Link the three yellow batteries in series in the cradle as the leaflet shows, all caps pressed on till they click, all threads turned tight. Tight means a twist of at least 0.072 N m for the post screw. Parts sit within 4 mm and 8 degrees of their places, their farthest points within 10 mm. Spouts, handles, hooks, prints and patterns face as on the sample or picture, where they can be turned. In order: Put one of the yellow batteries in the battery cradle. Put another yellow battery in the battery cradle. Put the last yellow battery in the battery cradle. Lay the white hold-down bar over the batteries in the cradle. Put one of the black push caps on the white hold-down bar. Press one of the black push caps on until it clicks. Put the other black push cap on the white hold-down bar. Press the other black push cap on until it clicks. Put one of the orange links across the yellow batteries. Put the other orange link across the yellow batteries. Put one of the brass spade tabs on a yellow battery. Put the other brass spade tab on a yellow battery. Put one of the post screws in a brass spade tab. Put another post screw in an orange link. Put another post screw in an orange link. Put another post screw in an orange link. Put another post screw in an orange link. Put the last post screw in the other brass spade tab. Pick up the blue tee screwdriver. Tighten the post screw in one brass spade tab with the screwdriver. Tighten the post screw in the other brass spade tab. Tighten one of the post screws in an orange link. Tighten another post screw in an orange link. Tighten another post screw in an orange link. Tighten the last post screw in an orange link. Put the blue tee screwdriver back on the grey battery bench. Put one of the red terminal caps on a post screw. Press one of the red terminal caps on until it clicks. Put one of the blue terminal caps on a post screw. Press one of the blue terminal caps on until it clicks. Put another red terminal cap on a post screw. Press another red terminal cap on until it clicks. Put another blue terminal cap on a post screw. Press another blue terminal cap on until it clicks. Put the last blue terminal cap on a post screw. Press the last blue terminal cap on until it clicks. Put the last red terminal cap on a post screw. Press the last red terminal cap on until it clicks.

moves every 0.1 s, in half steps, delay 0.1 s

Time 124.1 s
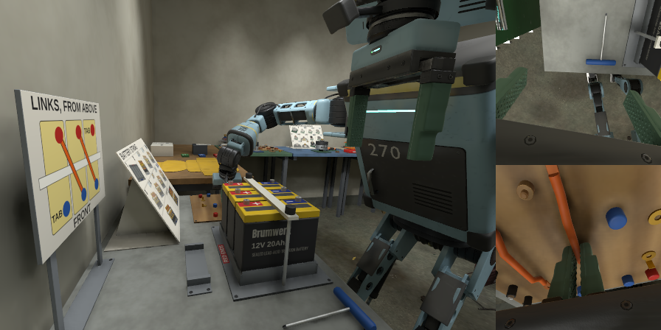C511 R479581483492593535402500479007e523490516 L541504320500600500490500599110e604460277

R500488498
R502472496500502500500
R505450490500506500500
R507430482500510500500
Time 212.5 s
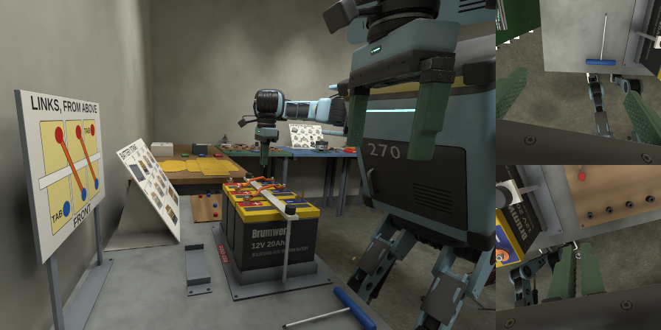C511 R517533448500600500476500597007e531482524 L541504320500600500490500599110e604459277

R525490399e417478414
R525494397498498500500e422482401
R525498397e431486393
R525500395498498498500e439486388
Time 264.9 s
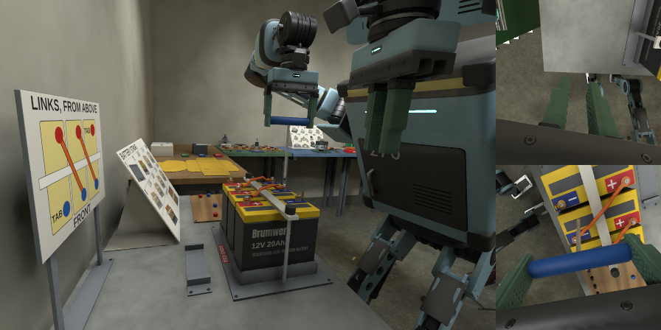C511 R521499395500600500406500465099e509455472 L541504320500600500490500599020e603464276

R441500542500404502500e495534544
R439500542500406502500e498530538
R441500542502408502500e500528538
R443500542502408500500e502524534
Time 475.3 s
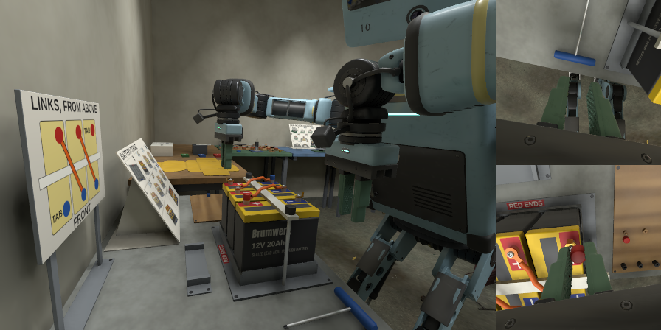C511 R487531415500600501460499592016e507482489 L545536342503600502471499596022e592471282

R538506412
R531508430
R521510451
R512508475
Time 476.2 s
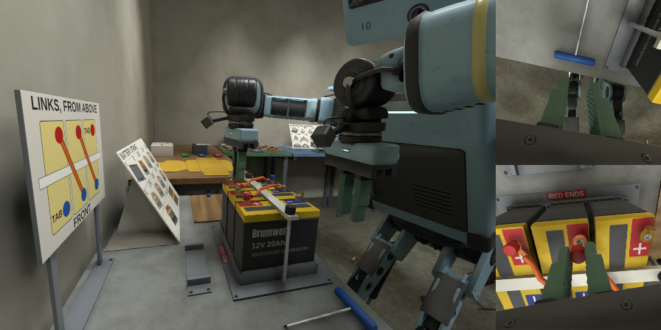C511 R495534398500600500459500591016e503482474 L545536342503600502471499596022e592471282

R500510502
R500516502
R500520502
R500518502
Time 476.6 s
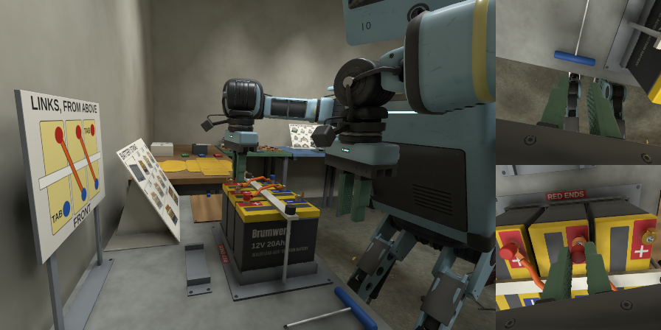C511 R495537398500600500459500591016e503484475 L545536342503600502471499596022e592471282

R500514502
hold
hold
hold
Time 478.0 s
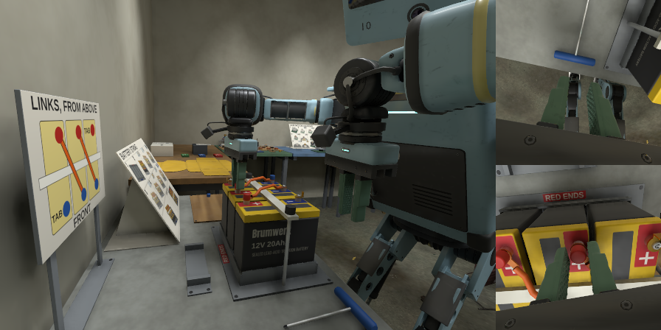C511 R495541398500600500459500591021e503486475 L545536342503600502471499596022e592471282

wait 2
R500492500
R500484500
R500480500
R500482500e500482500
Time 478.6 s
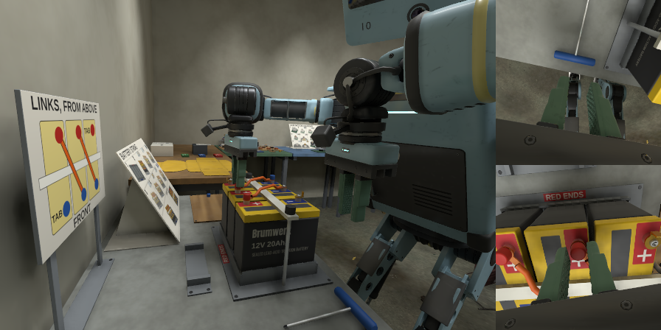C511 R495538398500600500459500591021e503485475 L545536342503600502471499596022e592471282

R500488500e500488500
L500500500
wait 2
R500500500500500500479
hold
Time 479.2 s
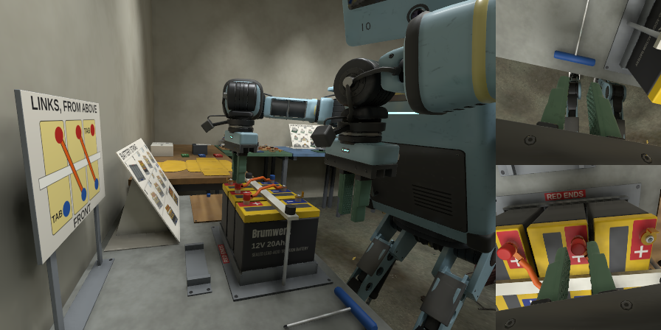C511 R495536398500600500459500591021e503483475 L545536342503600502471499596022e592471282

hold
hold
hold
hold
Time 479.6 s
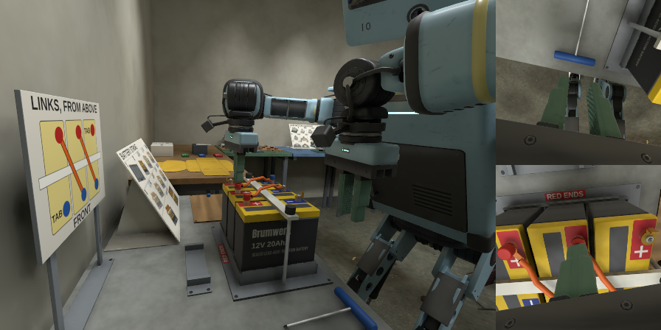C511 R495536398500600500459500591000e503483475 L545536342503600502471499596022e592471282

R500506500
R500512500
R500518500
R500520500
R500526500
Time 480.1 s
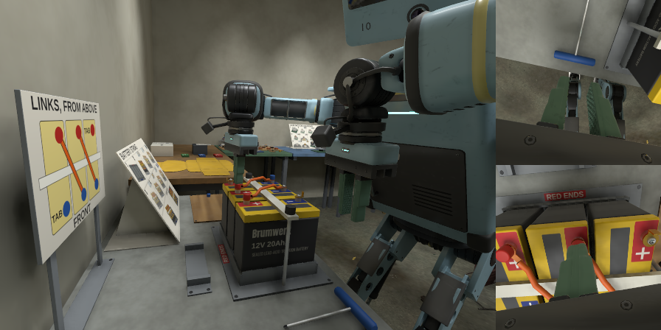C511 R495537398499600500459500591000e503484475 L546536342503600502471499596022e592471282

R500530500
R500530500
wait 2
R500518500
R498504504
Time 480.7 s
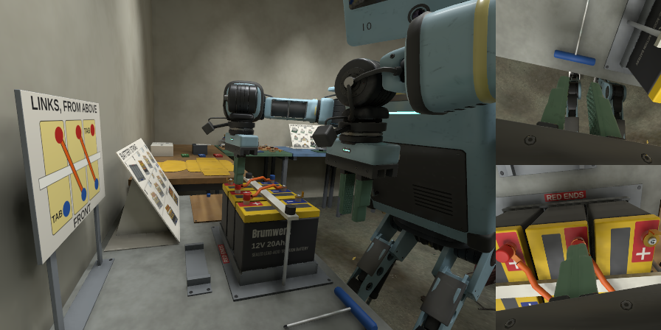C511 R495538399499600500459500591000e503484475 L546536342503600502471499596022e592471282

R493484518500498498500
R486468537500496500529
R480468561500492502500
R475480581500490500500e521488574
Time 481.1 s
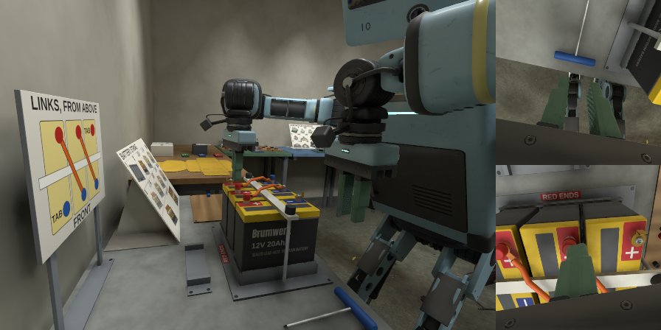C511 R493533404500600500457500590010e505483482 L545536342503600502471499596022e592471282

R468492594500490500500
R466498598500488500500
R465502602502488500500
R465504602502488500500
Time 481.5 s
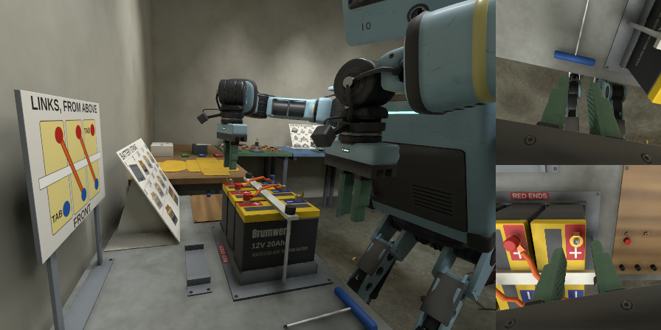C511 R486532425500600499449500586029e512483500 L545536342503600502471499596022e592471282

R468514598500488500500
R468526594500488500500
R470540590502488500500e537508551
R470550588502488500500e535508544
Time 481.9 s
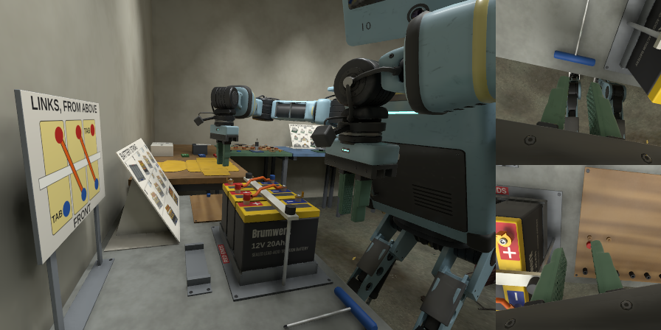C511 R478536446500600499442500581029e520485513 L545536342503600502471499596022e592471282

R470554586500488500500e534512538
R472556586500488500500
R470556586500488500500
R470558584502488500500
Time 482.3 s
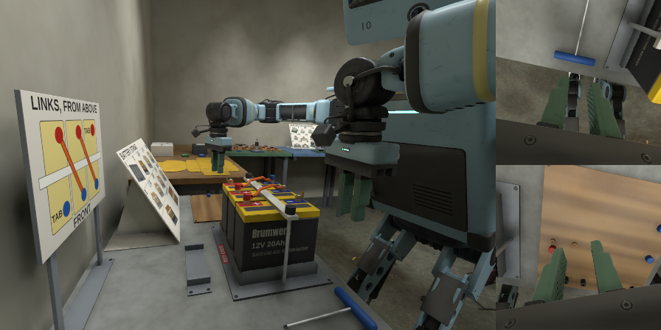C511 R472548465500600500434500576029e527488520 L545536342503600502471499596022e592470282

R470556584500488500500
R472556586500488500500
R472556586500486502500
R472556584500486502500
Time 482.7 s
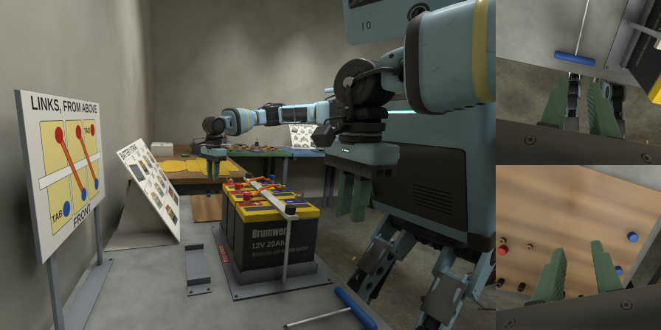C511 R465560484500600500428501569029e530490523 L545536342503600502471499596022e592470282

R473552580502488500500
R475546571502490500500
R483534549500494500500
R490522531500496500500
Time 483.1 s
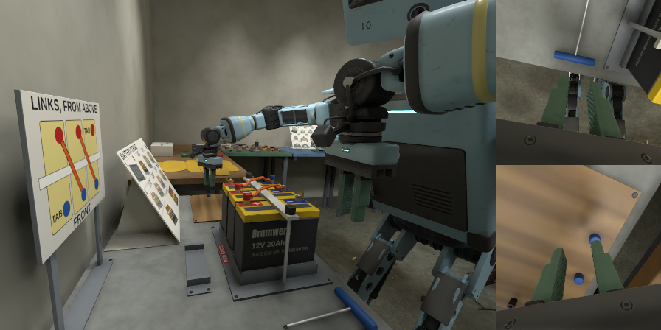C511 R460571500500600500422500563029e530493522 L545536342503600502471499596022e592470282

R495508514
R500502504
R500500500
hold
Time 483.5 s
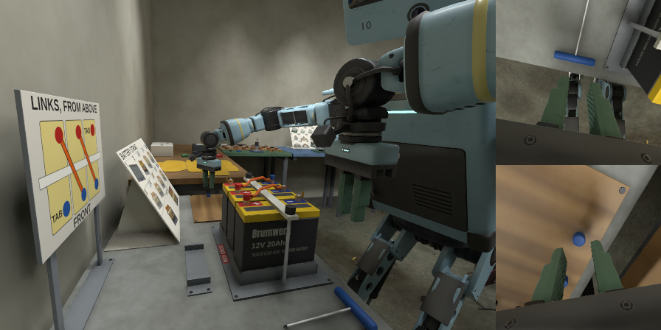C511 R459573503500600500421500562029e529493522 L545536342503600502471499596022e592470282

hold
R500506500500496500500
R500514500500490500500
R500526500500482500500e492500493
R500534500500478500500
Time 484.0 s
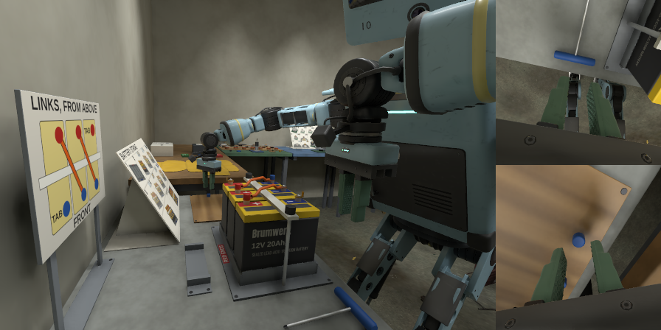C511 R459575503500600500418500558029e528494521 L545536342503600502471499596022e592471282

R500534500500482500500
R502532502500488500500
R500524502
R500514500
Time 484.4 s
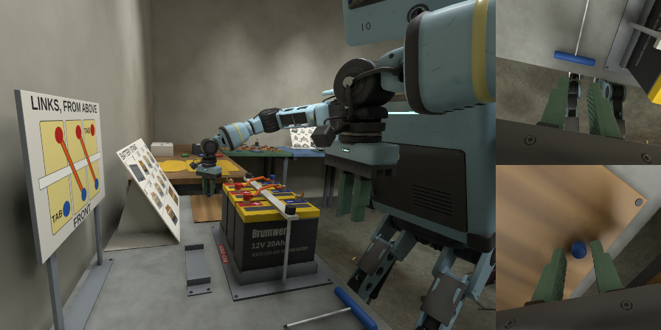C511 R459582503500600500412500547029e527496519 L545536342503600502471499596022e592471282

R500506500
R500502500
hold
hold
R500500500500500500471
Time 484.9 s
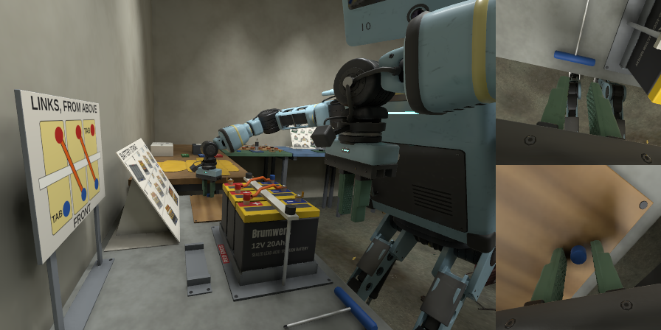C511 R459584503500600500412500547029e527496519 L545536342503600502471499596022e592471282

hold
hold
hold
hold
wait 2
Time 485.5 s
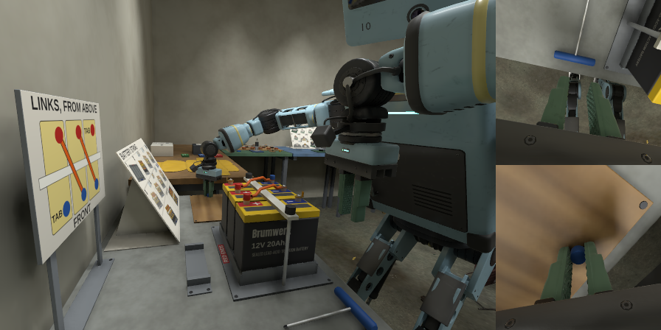C511 R459584503500600500412500547016e527496519 L545536342503600502471499596022e592471282

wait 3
R502488496
R505476492
R513460481500504500500
R524448464500508500500
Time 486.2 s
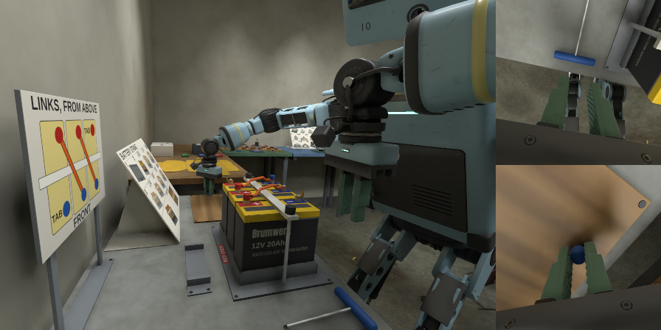C511 R460579501500600500413500548016e529494521 L545536342503600502471499596022e592471282

R535440448500512500500
R546442437500514500500
R549440429500514500500
R549442429498514498500
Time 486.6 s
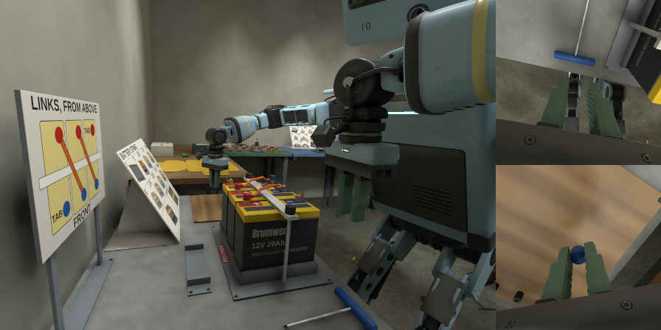C511 R470566488499600501418499557016e534490526 L545536342503600502471499596022e592471282

R549442429498516498500
R551444429500516500500
R551444427500514500500
R549444427498514498500
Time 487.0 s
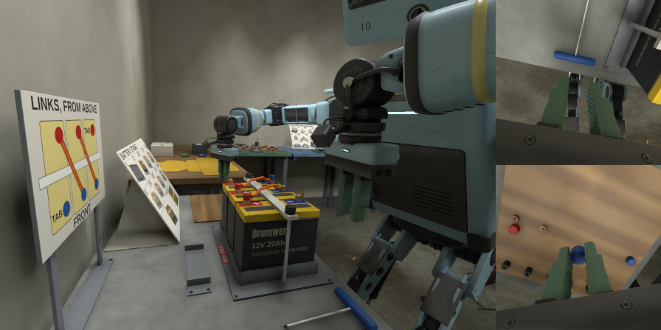C511 R481553473499600500425499566016e535488527 L545536342503600502471499596022e592471282

R549444427498516498500
R551444429500516498500e479488485
R551444429500514500500e475484480
R549444427500514500500e468484472
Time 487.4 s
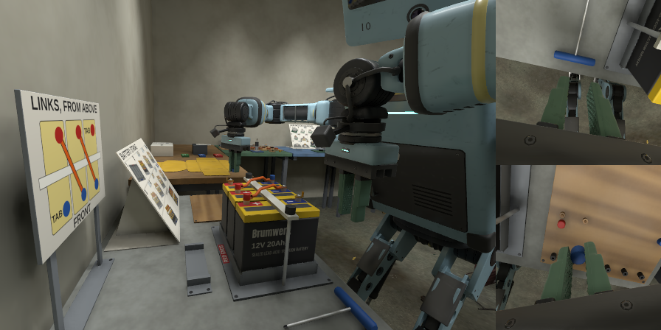C511 R492540457499600500433499574016e530486524 L545536342503600502471499596022e592471282

R551454427500516498500
R553464425498516498500
R555476421498516500500
R558488418500516500500
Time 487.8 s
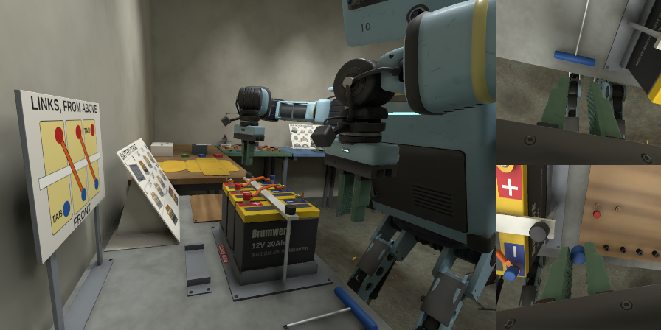C511 R504532440499600500442500581016e522484515 L545536342503600502471499596022e592471282

R560496414500514498500e448490430
R560500414498514498500e451490423
R560500414498516500500e453490419
R560500418498516500500e458492411
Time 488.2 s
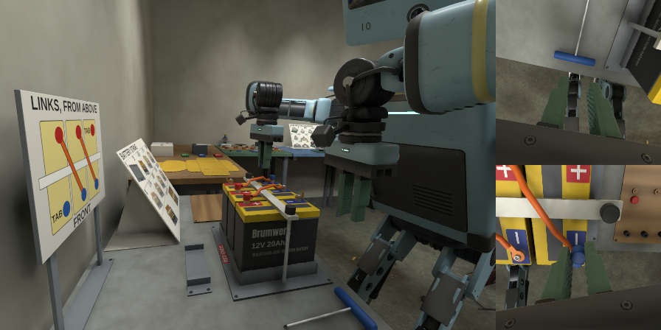C511 R517532421500600500451500587016e511482498 L545536342503600502471499596022e592471282

R553504427498512500500e465496420
R542508441500510498500e475496426
R527508460500508498500e485500449
R514506477
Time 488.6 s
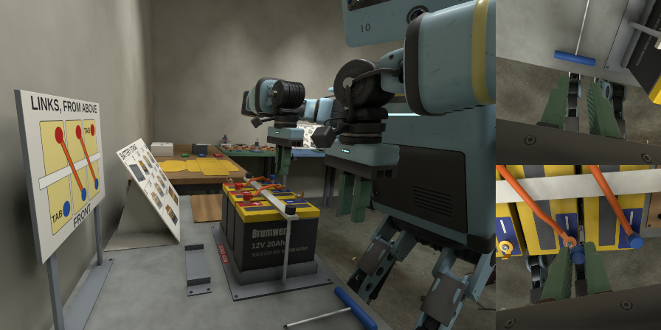C511 R526533408500600501459499591016e505481482 L545535342503600502471499596022e592470282

R507508492
hold
hold
R500506502
R500512502
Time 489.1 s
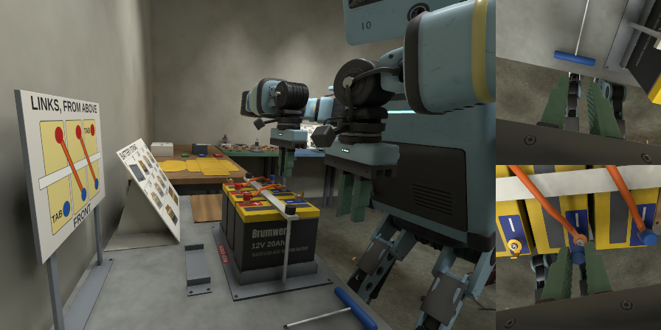C511 R527534407500600500459500591016e505482481 L545536342503600502471499596022e592470282

R500518502
R502522502
R502520500
R500514500
